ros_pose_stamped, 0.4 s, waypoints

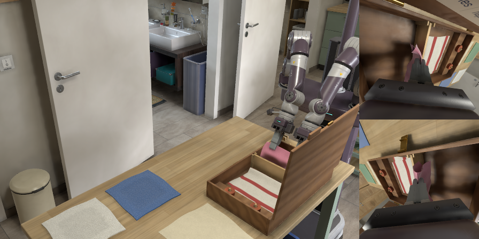R 523 22 126, 51 0 -86, -86 0 -51, 3. L 524 131 122, 50 0 -87, 87 0 50, 2. Base. Camera 1704 683 953, -61 -64 -47, -72 69 0
right_pose: {position: {x: 0.5229, y: 0.0221, z: 0.1255}, orientation: {x: -0.681, y: 0.684, z: -0.184, w: 0.186}}
right_gripper: {position: 0.0026}
left_pose: {position: {x: 0.5243, y: 0.1309, z: 0.1224}, orientation: {x: 0.685, y: 0.681, z: 0.182, w: 0.184}}
left_gripper: {position: 0.0025}
base: {forward: 0.0000, left: 0.0000, turn_left: 0.000}

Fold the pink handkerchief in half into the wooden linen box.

right_pose: {position: {x: 0.5243, y: 0.0216, z: 0.1196}, orientation: {x: -0.681, y: 0.684, z: -0.185, w: 0.186}}
right_gripper: {position: 0.0022}
left_pose: {position: {x: 0.5257, y: 0.1304, z: 0.1165}, orientation: {x: 0.684, y: 0.681, z: 0.183, w: 0.185}}
left_gripper: {position: 0.0022}
base: {forward: 0.0000, left: -0.0001, turn_left: 0.000}
